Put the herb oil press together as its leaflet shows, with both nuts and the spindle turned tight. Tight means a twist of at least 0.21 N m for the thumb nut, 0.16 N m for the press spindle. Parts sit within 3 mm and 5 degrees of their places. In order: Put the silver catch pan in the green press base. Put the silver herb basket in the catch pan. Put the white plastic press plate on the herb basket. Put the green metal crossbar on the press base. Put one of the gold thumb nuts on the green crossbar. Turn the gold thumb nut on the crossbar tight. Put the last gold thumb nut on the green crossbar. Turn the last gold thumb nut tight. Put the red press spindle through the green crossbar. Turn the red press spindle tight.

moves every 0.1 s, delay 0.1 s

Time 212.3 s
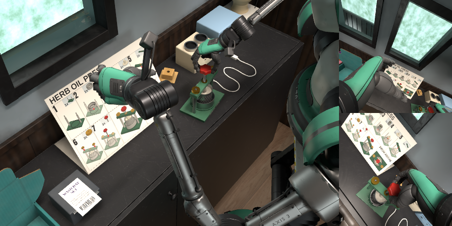C548 R533741516500600500414500550037t515522624i524574626m506574625r490541558l479540553e621649535 L474652416515555582599494486096t515512623i521394624m504394625r487393622l472396602e528690331

R500500499500557500500r500501498l500501499
R500500499500558499500
R500500499499558499500
R500500499500557499500r500501499l500501499e457531494
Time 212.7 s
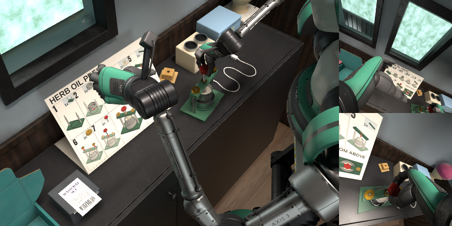C548 R533741516499600500476500597037t515522624i524573626m506574625r490542556l478541552e606663536 L474652416515556582599494486096t515512623i521394624m504394625r487393622l472396602e528690331

R500500499500556499500t501510498i499493499m500494499
R500500498500547498500t500504500i500497500m500498500
R501500498499534499500t501500500i500501500m500501500r500499500l500499501
R501500498499519499500t500499500i500501500m500501500
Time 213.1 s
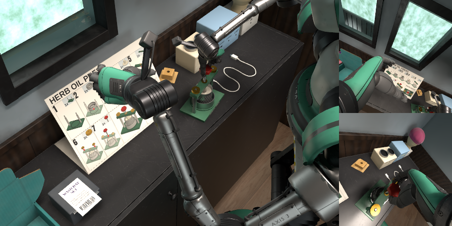C548 R532741516499600501540500592039t515521625i525574626m506575626r490542556l478541551e593671532 L474653416515556582599493486096t515512623i521394624m504394625r487393622l472396602e528690331

R501500499499508499500t500498500i500502500m500501500
Rt500498500i499502500m500502500
Rt500495500i499504500m500504500r500500501
Rt500492500i499506500m500507500r500499504l501500502
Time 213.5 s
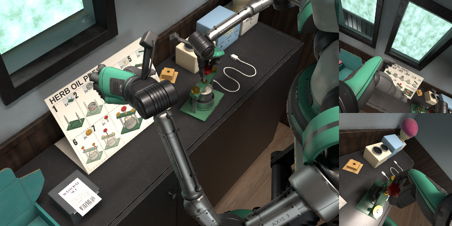C548 R533741516500600500547500588045t515518625i524578626m506577625r490541556l478541552e592672532 L474652416515555582599494486096t515512623i521394624m504394625r487393622l472396602e528690331

Rm500505500r500499503l501499505
Rr500499506l501499505
Rl500500503
R500500500500495500500r500499503l500500502
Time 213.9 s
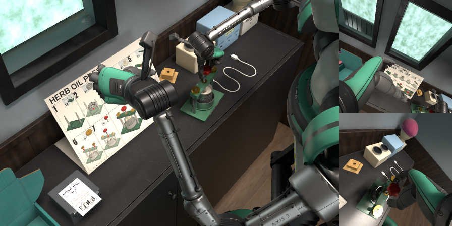C548 R533741516500600500546500589056t515512625i523582626m506582625r490540563l478540557e592672532 L474652416515555582599494486096t515512623i521394624m504394625r487393622l472396602e528690331

R500499500500486500500r500500502l500500502
R500499501500472500500r500500502
R501499501500457501500
R501499501500447501500r500501501
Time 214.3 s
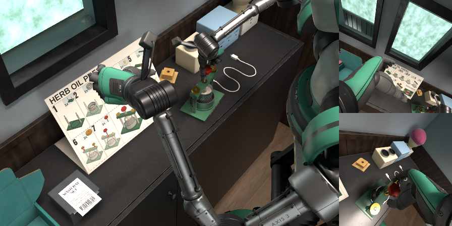C548 R532741516500600500512500599056t515512625i523582626m506582625r490540565l478540559e598668534 L474653416515555582599493486096t515512623i521394624m504394625r487393622l472396602e528690331

R501499501501444501500l501499501
R501499501501444500500
R501499501500444500500
R500499500500443500500t500501500m500499500
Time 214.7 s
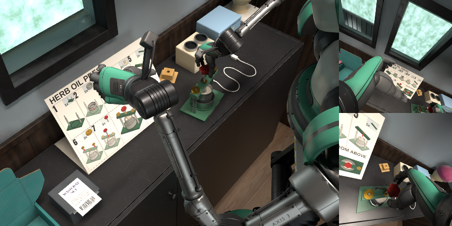C548 R533741516501600500438500578056t515511625i523582626m506582625r491540566l479539560e614656536 L474652416515555582599494486096t515512623i521394624m504394625r487393622l472396602e528690331

R500499501499443501500t500506500i500498500m500497500l500500499
R501499501499450501500t500502500m500498500
R501498502499461501500t500506500i500493500m500493500
R500499501499468501500i500489500m500495500
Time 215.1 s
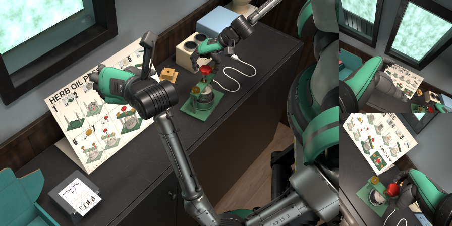C548 R533741516501600500402501520049t515515625i523579626m506579626r491541566l479539559e623645534 L474652416515555582599494486096t515512623i521394624m504394625r487393622l472396602e528690331

R500499501499471501500i500494500m500495500l500500501
R499499501500474501500t500504500m500495500e497494500
R500499501501478500500t500504500i500499499
R500499501500482500500t500500499i500496499m500499500
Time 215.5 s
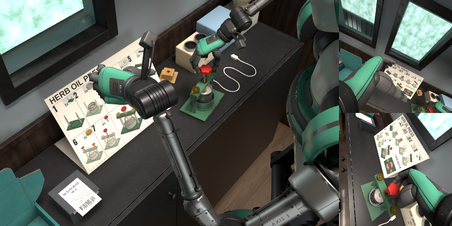C548 R533741516500600500401500483039t516520625i524575626m506573626r491541566l479539560e622642534 L474652416515555582599493486096t515512623i521394624m504394625r487393622l472396602e528690331

R501500500500496500500t500505499i500494499m500498499l500500499
R501500499500510500500t500509498i499491499m500496498r500500497l500500497
R501500499500520500500t500513498i499490498m500495498l501500497e507507499
R501500499500525500500t502512498r499500497
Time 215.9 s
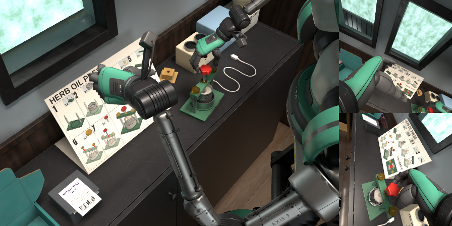C548 R533741516501600500400501490037t514521624i524574626m506572625r491541563l479539557e623642534 L474653416515555582599493486096t515512623i521394624m504394625r487393622l472396602e528690331

R500499499500528500500m500494498r499500497l501501497e507513500
R500499500500529500500t504512498
R500500499500535500500m500495499r500500497l500500498
R499500499500546500500r500501497l500500498
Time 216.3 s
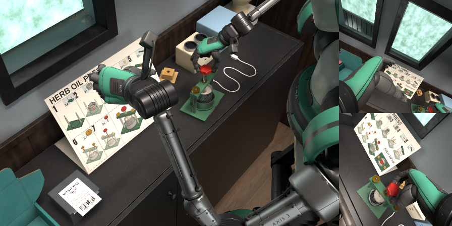C548 R533741516501600500405501532037t514521624i524573625m506571625r490540560l479540555e623647534 L474652416515556582599494486096t515512623i521394624m504394625r487393622l472396602e528690331

R499500499500554500500
R498500499500556500500r500501497l500501498
R498500499500556500500
R497499499500557500500e452530498
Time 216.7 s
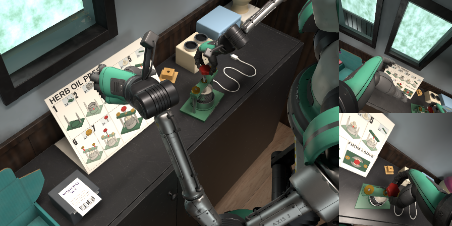C548 R533741516499600499454501589037t513520624i524572625m506571625r490541557l478540552e611658536 L475652416515555582599494486096t515512623i521394624m504394625r487393622l472396602e528690331

R497500499500557499500t505513498r500501499l500501499
R497499499500556499500i499493499
R497499499500549499500t503506500i500497500m500498500e464516492
R497499499500537499500t501500500i500501500m501500500r500499500l500499501
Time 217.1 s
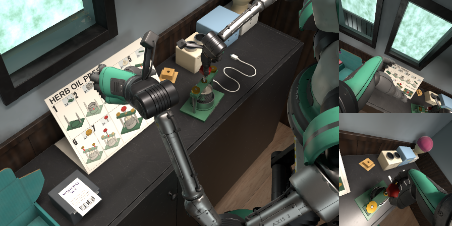C548 R533741516499600500528501596037t513520624i524573625m506571625r490542556l478541551e594667534 L474652416515555582599494486096t515512623i521394624m504394625r487393622l472396602e528690331

R497499500500516499500t501499500m500501500
R499500500500494499500t501498500i500502500m500501500
R500500500500473499500t501498500i500502500m500501499
R501500499500456500500t500497500i500504500m500502499
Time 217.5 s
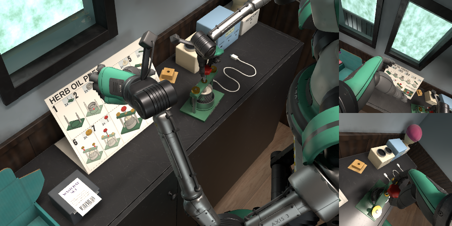C548 R532741517500600500527500596042t513517624i524574625m506574625r490541557l478540552e594667534 L474653416515555582599493486096t515512623i521394624m504394625r487393622l472396602e528690331

R501500499500446500500t501493500i500507500m500508500r500500503l501499502
R502500500500443500500t501495500i500506500r500499504l501498503
R502500500500443500500i500504500r500499507l501499505
R502500500500443500500t501502500i500499500m500499500
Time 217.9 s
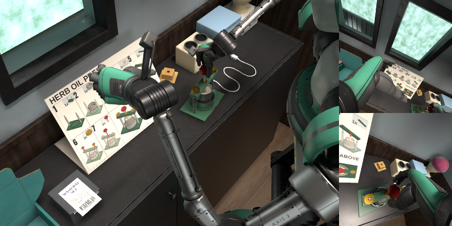C548 R532741516500600500452500588055t514512624i524581625m506582625r490540561l479538555e610658536 L474652416515555582599494486096t515512623i521394624m504394625r487393622l472396602e528690331

R502500500500443500500t501506500r500500505l500501504
R501500501499443500500t501510499i499496499m500496499r500501501l500501501
R501499501499450500500t500505500i500495500m500495500r500500502l500500502
R500498501499461501500t500503500i500495500
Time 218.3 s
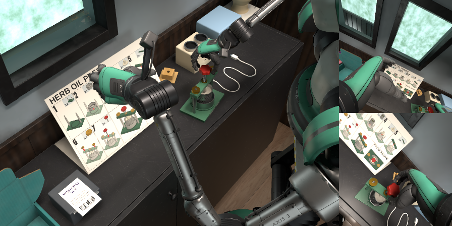C548 R533741516501600500404501529043t515519624i523577625m506578625r490540565l478539559e623648535 L474652416515555582599494486096t515512623i521394624m504394625r487393622l472396602e528690331

R500499501499470501500t500497500i500496500m500496500
R500500501499473501500i500495500m500495500
R500499501500474501500t500499500i500501500m500498500
R500499501500476501500t500506500i500498500r500500499l500500499
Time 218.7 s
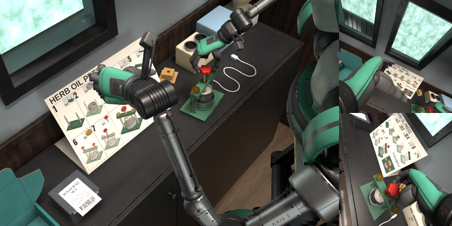C548 R533741516500600500401500489042t515517624i524574625m506573625r490540566l478539560e624644534 L474653416515555582599494486096t515512623i521394624m504394625r487393622l472396602e528690331

R500499501500483500500t501511499i499496499m500498499r500500497l501500497
R500500500500498500500t501513498i499494499m500496498
R501500499500513500500i499494499r500500497l501501497e505505499
R501500499500523500500t500512498i500492499m500495499r500500497l501501497
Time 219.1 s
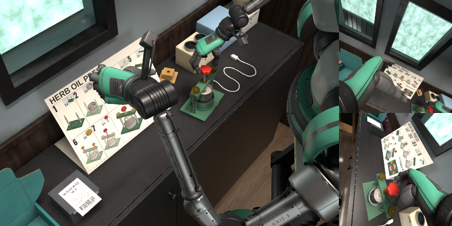C548 R533741517500600500401500483037t514522624i523574625m506573624r490540563l479539557e624644534 L474652416515555582599494486096t515512623i521394624m504394625r487393622l472396602e528690331

R500500499500526500500t502511498r500500497
R500500499500527500500r500500497l500500498
R499500499500528500500i499492499r500500497l500500498e501511501 Le500499500
R499500499500537500500
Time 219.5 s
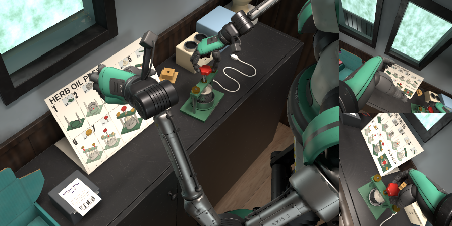C548 R533741516500600500402500520036t514522624i524573625m506572625r491540559l479540554e625648534 L474652416515555582599494486096t515512623i521394624m504394625r487393622l472396602e528690331

R499500499500548500500r500501498l500501498
R498500499500555500500
R498500499500557500500
R497500499500557500500t504513498i499494499r499501499l500501499
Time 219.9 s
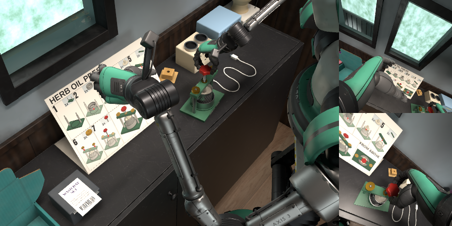C548 R533741516500600499440500580036t513520624i524572625m506571625r491541558l479541552e614655536 L475652416515555582599494486096t515512623i521394624m504394625r487393622l472396602e528690331

R497500499500558499500
R497500499500558499500e449521495
R497500499500556499500t505512498i499496499m500498499r500501499
R497500500500547499500t502505500i500498500m500499500
